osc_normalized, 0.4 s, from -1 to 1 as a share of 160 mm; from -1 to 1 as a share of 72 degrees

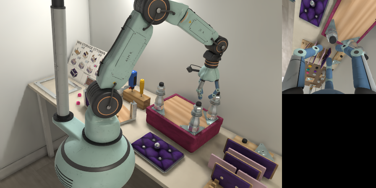R 434 -210 340, -1 0 -100, 99 -11 -1, 40, tips 0 -28 147, 24 14 147, -24 14 146. Base. Camera -518 -605 903, 66 55 -51, 66 -75 6

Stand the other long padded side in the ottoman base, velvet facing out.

[0.195, -0.601, -0.325, 0.000, 0.001, 0.019, 0.43, 0.000, 0.000, 0.000, 0.000, 0.000, 0.000, 0.000, 0.000, 0.000, 0.000, 0.000, 0.000]
